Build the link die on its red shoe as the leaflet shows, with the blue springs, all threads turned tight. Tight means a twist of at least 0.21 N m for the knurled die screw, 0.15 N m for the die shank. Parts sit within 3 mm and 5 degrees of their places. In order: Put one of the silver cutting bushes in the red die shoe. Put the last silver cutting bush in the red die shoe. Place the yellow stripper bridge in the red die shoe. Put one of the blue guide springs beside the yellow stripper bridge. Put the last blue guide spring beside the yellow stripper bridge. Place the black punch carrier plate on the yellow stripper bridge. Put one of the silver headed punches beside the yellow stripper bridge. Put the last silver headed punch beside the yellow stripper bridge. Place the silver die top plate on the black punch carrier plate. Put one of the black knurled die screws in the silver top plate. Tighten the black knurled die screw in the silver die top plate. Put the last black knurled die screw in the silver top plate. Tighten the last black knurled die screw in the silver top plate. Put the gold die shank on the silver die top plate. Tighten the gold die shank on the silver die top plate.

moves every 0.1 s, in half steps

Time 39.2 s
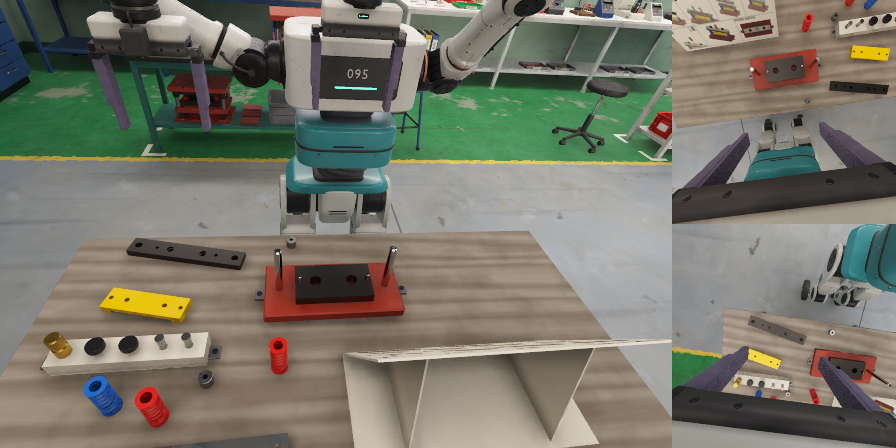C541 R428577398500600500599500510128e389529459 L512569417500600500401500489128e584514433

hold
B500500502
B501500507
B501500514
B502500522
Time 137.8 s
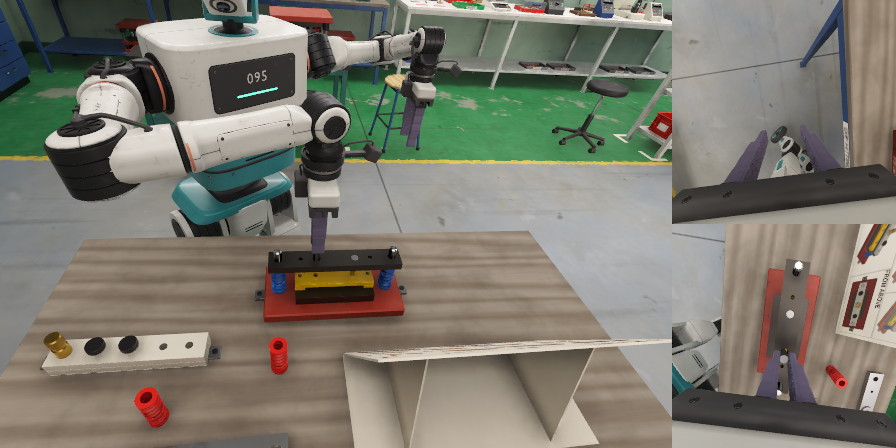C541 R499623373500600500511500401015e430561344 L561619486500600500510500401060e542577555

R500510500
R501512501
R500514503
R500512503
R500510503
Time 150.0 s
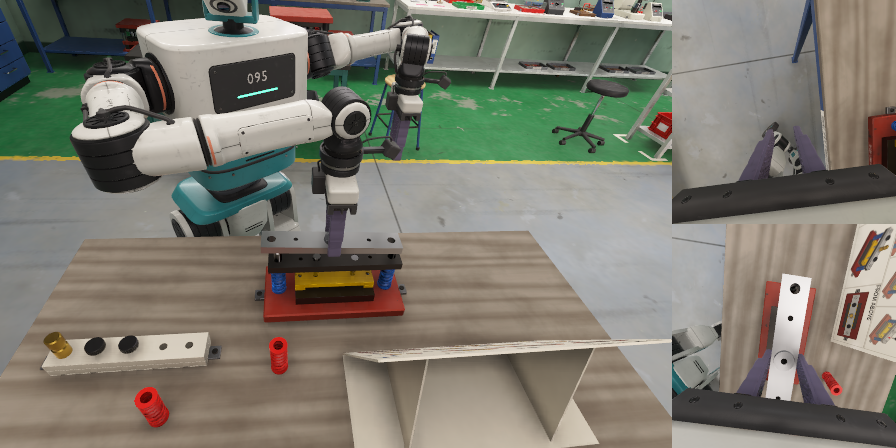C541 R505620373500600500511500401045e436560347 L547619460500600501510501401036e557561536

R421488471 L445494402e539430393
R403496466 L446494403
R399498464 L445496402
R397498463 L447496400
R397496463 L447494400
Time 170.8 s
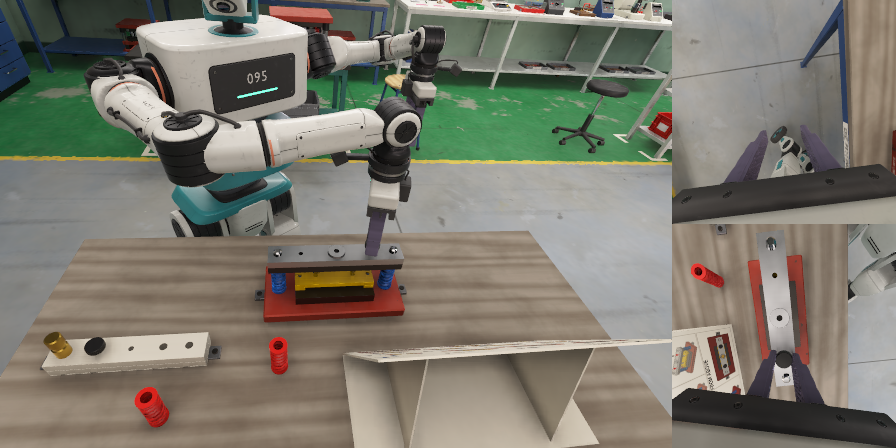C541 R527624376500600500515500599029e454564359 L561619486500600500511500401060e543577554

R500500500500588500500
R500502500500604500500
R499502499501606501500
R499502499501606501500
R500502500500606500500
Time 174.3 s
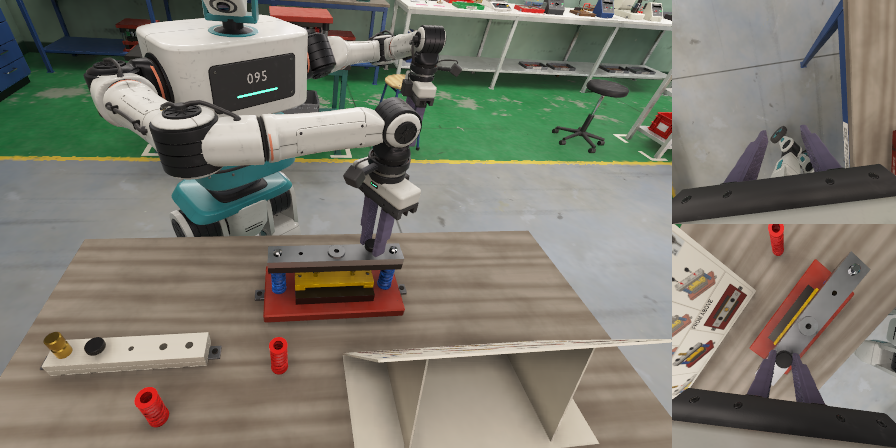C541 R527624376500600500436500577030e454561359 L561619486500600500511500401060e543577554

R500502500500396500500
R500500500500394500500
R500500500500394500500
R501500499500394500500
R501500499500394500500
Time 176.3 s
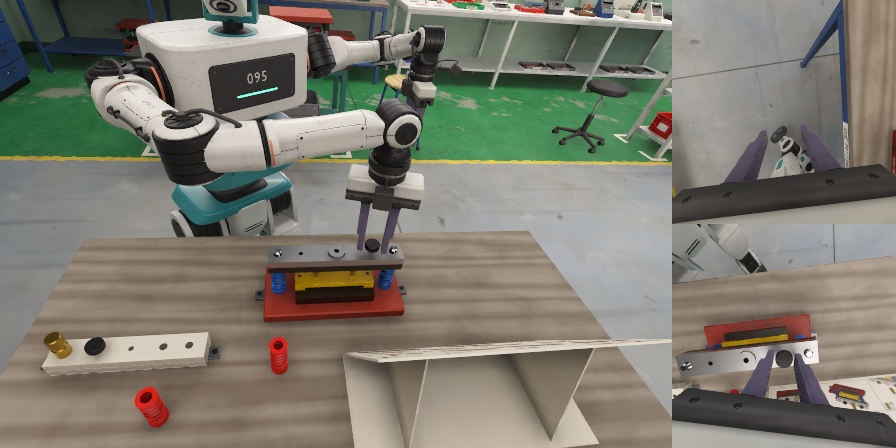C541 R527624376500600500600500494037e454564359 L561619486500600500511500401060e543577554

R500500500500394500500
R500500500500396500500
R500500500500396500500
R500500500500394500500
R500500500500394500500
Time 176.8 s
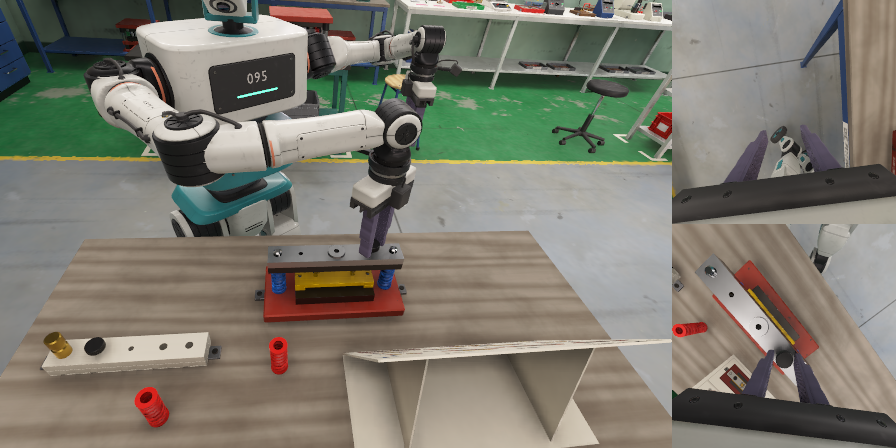C541 R527624376500600500559500581037e454564359 L561619486500600500511500401060e543577554

R500500500500404500486
R500500500500442500500
R500500500500490500500
R500500500500544500500
R500500500500584500500
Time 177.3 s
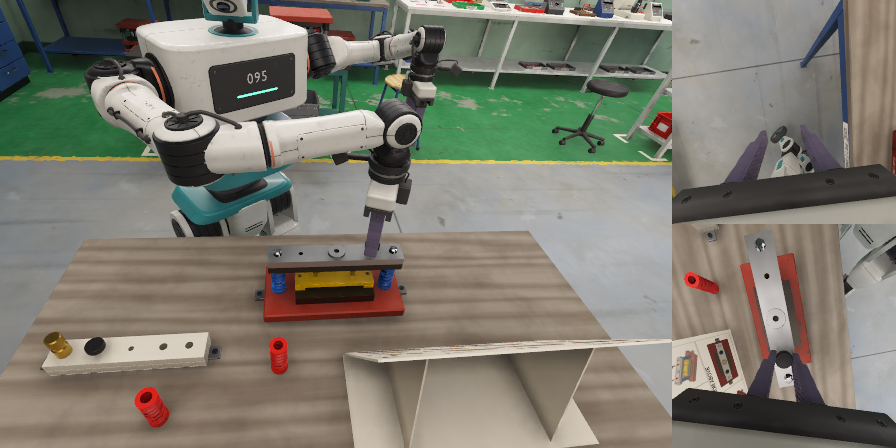C541 R527624376500600500531500595029e454564359 L561619486500600500511500401060e543577554

R500500500500602500500
R500500500500606500493
R499500499500606500504
R499500499500604500500
R499500499500604500500
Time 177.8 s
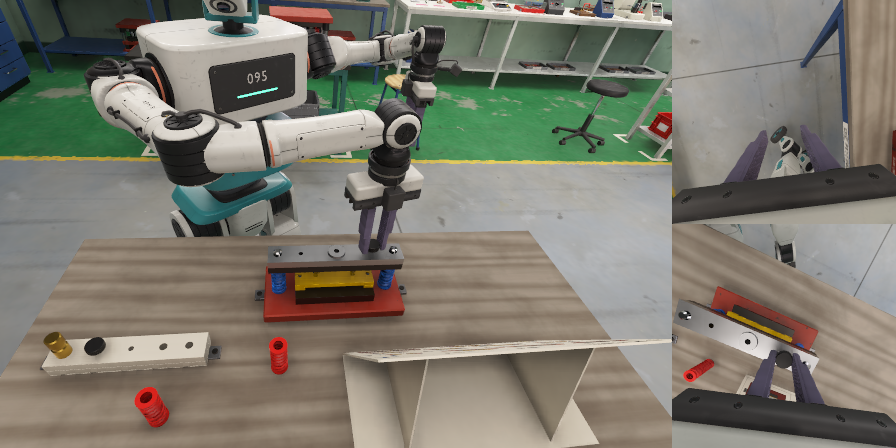C541 R527624376500600500596500527029e454564359 L561619486500600500511500401060e543577554

R499500499500606500500
R499500499500606500500
R499500499500604500500
R499500499500604500500
R499500499500606500500
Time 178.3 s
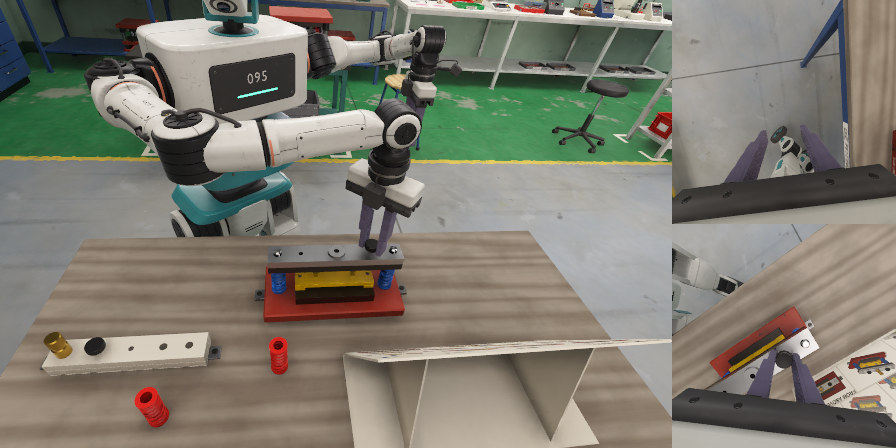C541 R527624376500600500576500435029e454563359 L561619486500600500511500401060e543577554

R499500499500606500500
R499500499500604500500
R499500499500604500500
R499500499500606500500
R499500499500606500500
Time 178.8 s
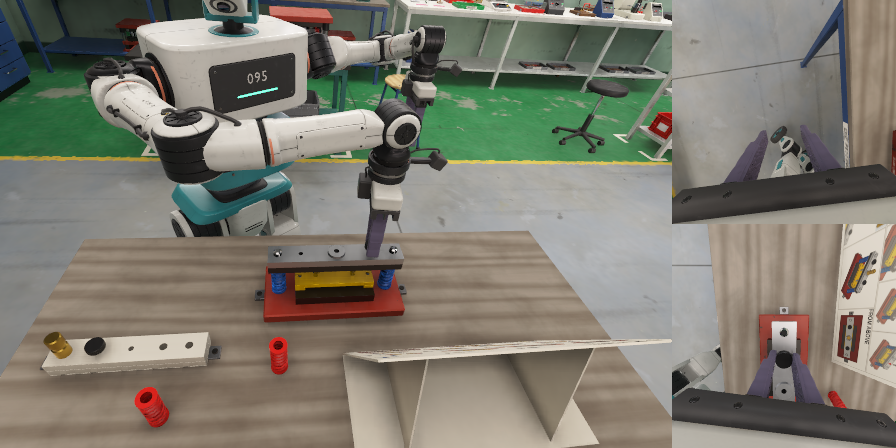C541 R527624376500600500496500400029e454563359 L561619486500600500511500401060e543577554

R499500499500606500500
R500500500500604500500
R500500500500604500500
R499500499500606500500
R499500499500606500500
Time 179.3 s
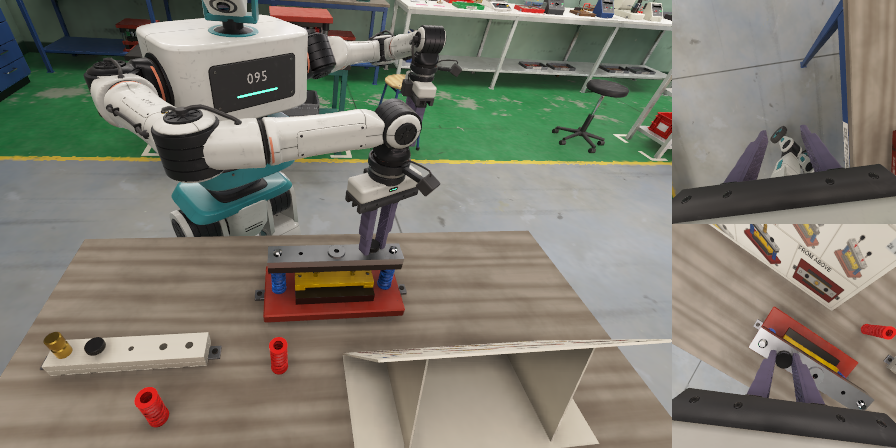C541 R527625376500600500409500458029e454562359 L561619486500600500511500401060e543577554

R499500499500604500500
R500500500500604500500
R500500500500606500500
R500500500500606500500
R500500500500604500500
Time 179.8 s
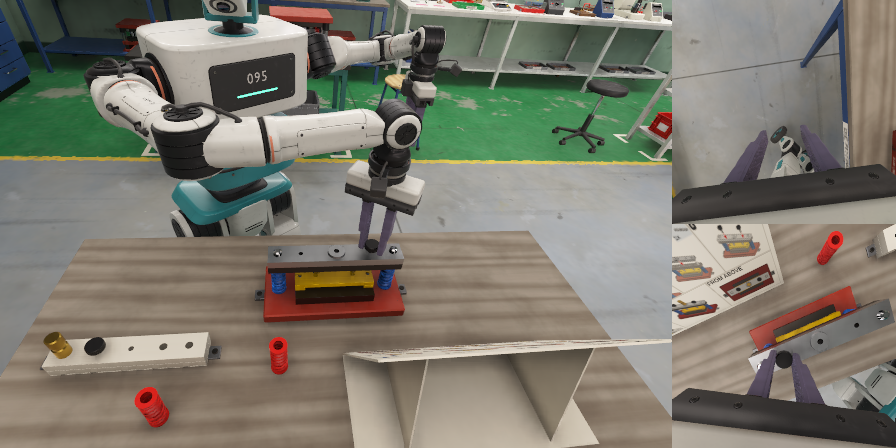C541 R527625376500600500415500553029e454562359 L561619486500600500511500401060e543577554

R500500500500598500500
R500500500500562500500
hold
hold
hold
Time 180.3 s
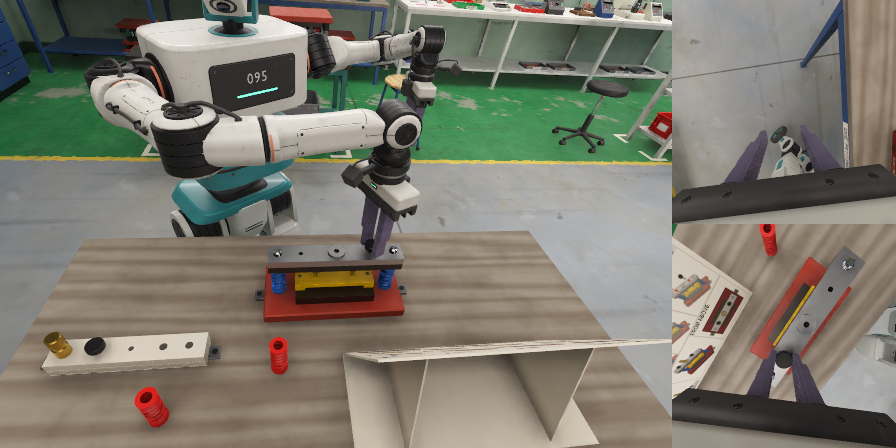C541 R527625376500600500448500585029e454561359 L561619486500600500511500401060e543577554

R500500500500498500510
R500500500500488500508
R500500500500452500500
R500500500500416500500
R500500500500400500500
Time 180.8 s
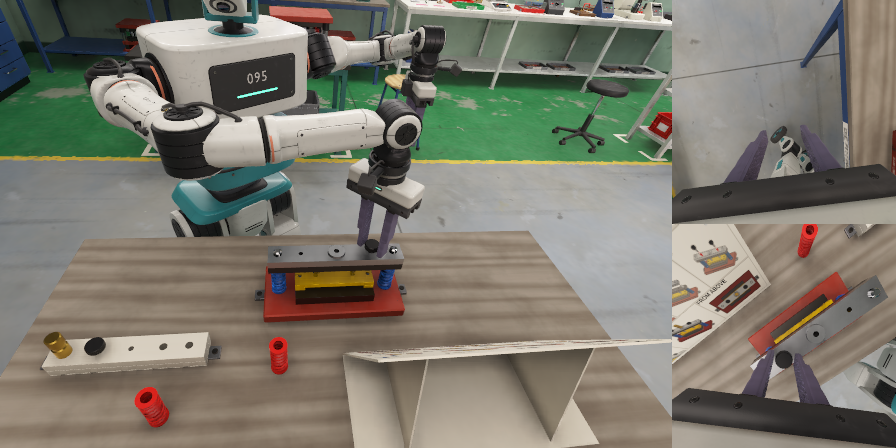C541 R527625376500600500422500563037e454561359 L561619486500600500511500401060e543577554

R500500500500396500500
R500500500500394500500
R500500500500394500500
R500500500500396500500
R500500500501396499500
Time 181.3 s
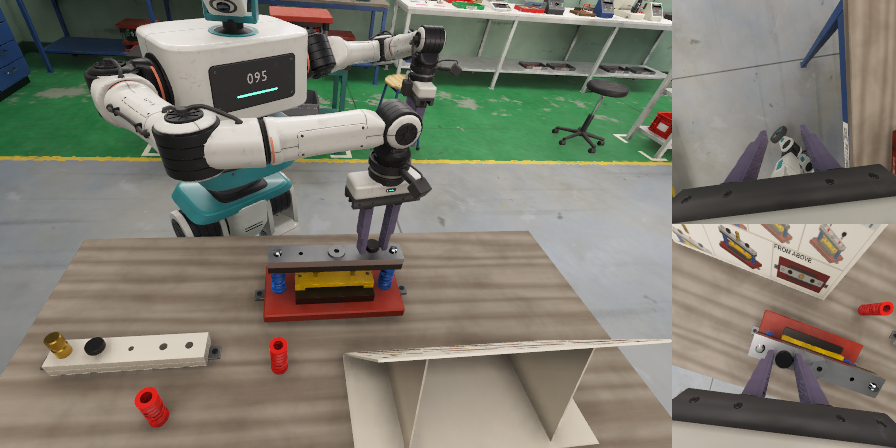C541 R527625376500600500408500460037e454562359 L561619486500600500511500401060e543577554

R500500500501394499500
R500500497500394500500
R500500500500396500500
R501500501500396500500
R500500500500396500500
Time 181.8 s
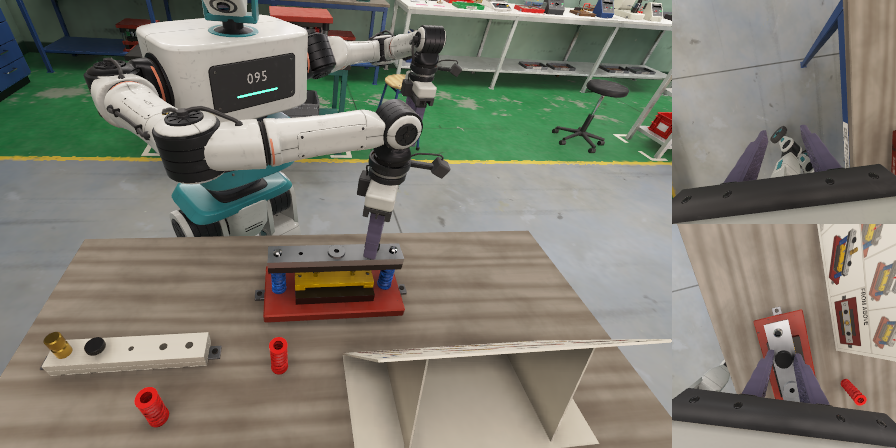C541 R527625376500600500483500401037e454563359 L561619486500600500511500401060e543577554

R500500500500396500500
R500500500501394499500
R500500500501394499500
R499500499500396500500
R500500500500396500500
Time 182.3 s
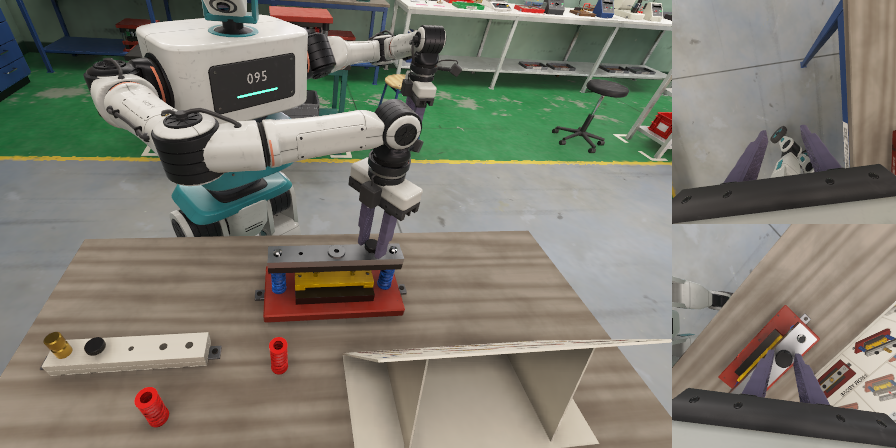C541 R527625376500600500573500432037e454563359 L561619486500600500511500401060e543577554

R500500500500396500500
R500502500500394500500
R500500500500394500500
R500500500500396500500
R500500500500396500500
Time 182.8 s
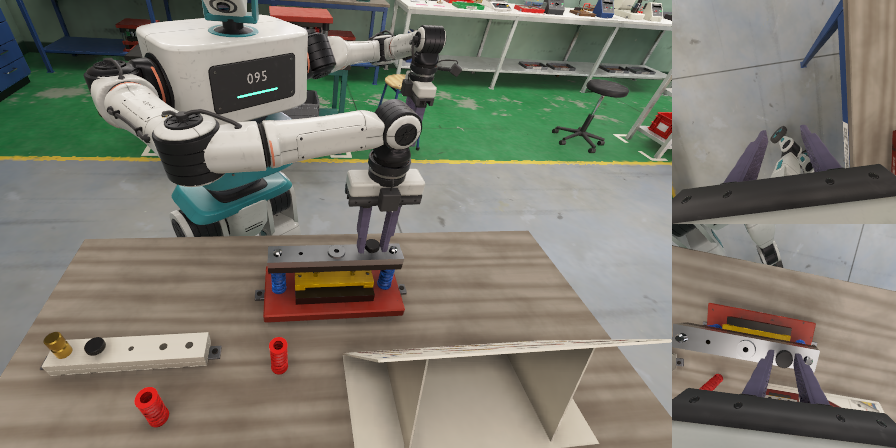C541 R527625376500600500597500524037e454564359 L561619486500600500511500401060e543577554

R500500500500396500500
R500500500500396500500
R500500500500394500500
R500500500500394500500
R500500500500404500486
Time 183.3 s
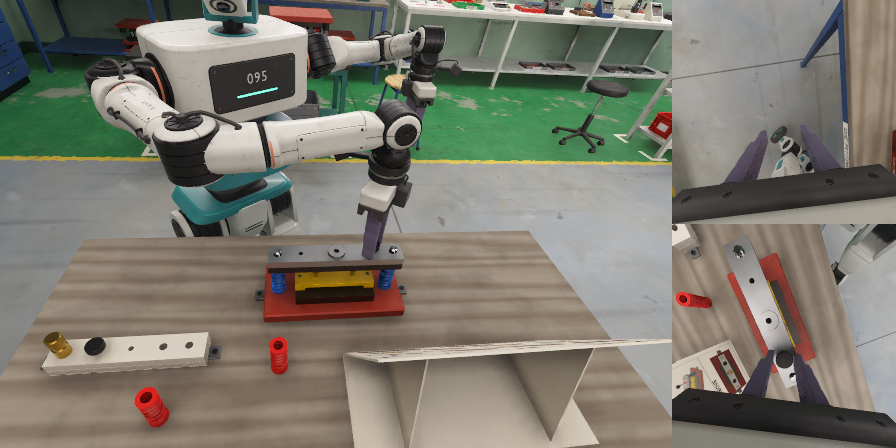C541 R527625376500600500533500594037e454564359 L561619486500600500511500401060e543577554

R500500500500442500500
R500500500500490500500
R500500500500544500500
R500500500500584500500
R500500500500602500493
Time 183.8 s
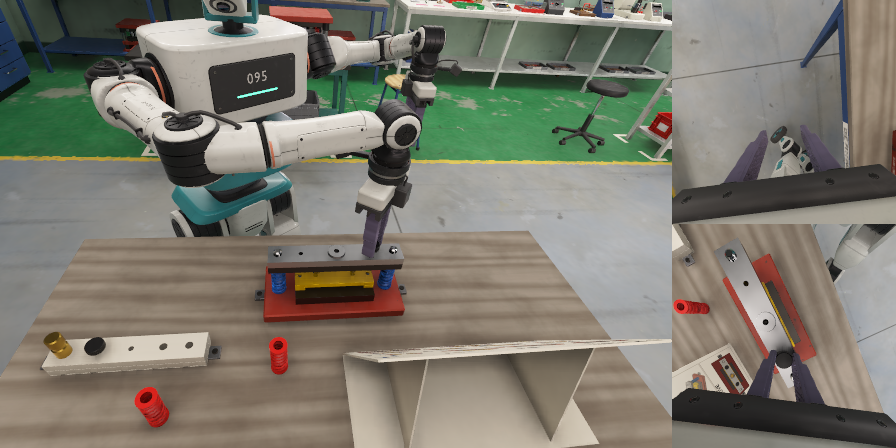C541 R527625376500600500556500583029e454564359 L561619486500600500511500401060e543577554

R499500499500606500504
R499500499500606500500
R499500499500606500500
R500500500500604500500
R500500500500604500500
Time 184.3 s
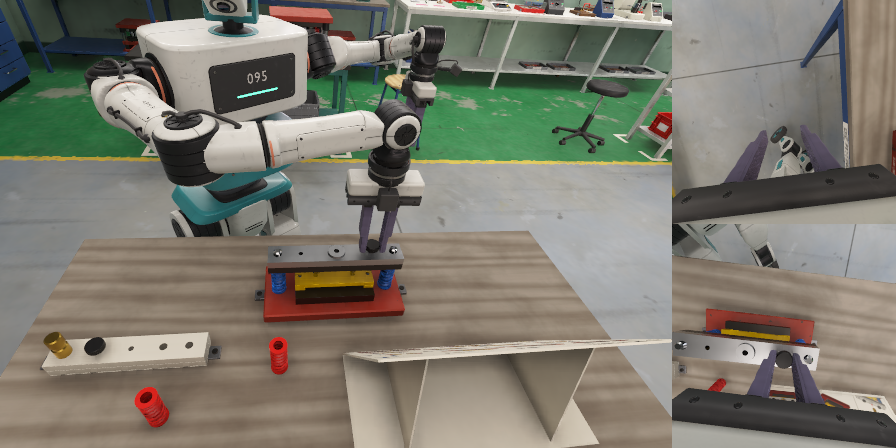C541 R527625376500600500600500498029e454564359 L561619486500600500511500401060e543577554

R500500500500606500500
R499500499500606500500
R499500499500604500500
R499500499500604500500
R499500499500606500500
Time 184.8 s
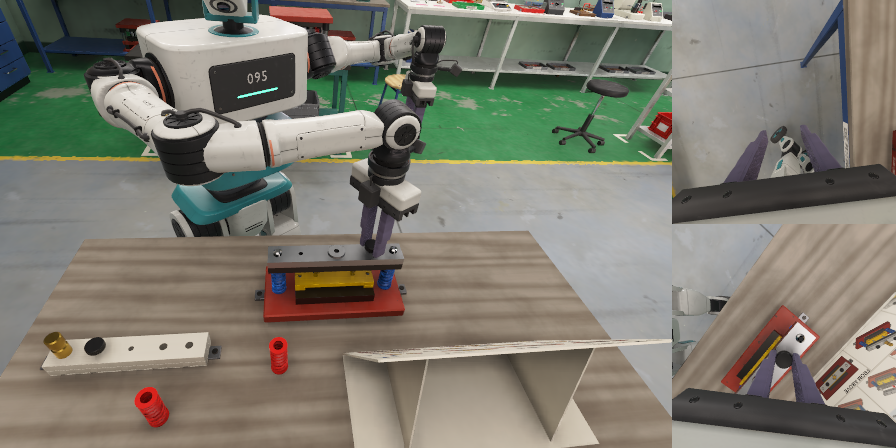C541 R527625376500600500553500415029e454563359 L561619486500600500511500401060e543577554

R500500500500606500500
R500500500500606500500
R500500500500604500500
R499500499500604500500
R499500499500606500500
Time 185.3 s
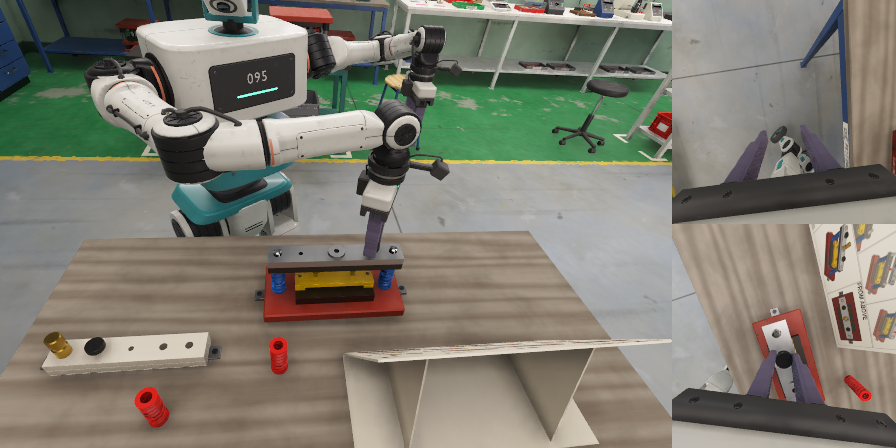C541 R527625376500600500467500406029e454563359 L561619486500600500511500401060e543577554

R499500499500606500500
R500500500500606500500
R500500500500604500500
R500500500500604500500
R499500499500606500500
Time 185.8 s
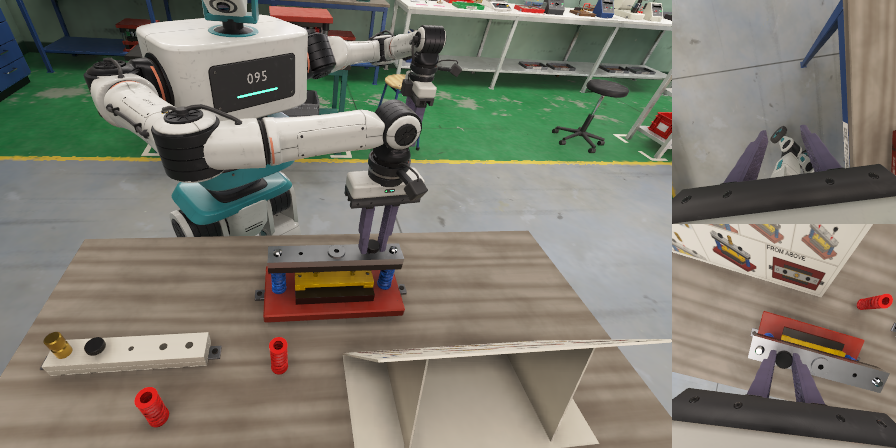C541 R527625376500600500401500486029e454562359 L561619486500600500511500401060e543577554

R499500499500606500500
R499500499500604500500
R500500500500604500500
R500500500500606500500
R500500500500598500500
